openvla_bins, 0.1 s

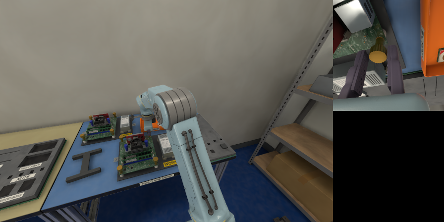R -105 113 725, 0 85 53, -16 -52 84, 29. Camera 527, 0 -85 -53

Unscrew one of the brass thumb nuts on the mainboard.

131 128 128 128 165 151 104
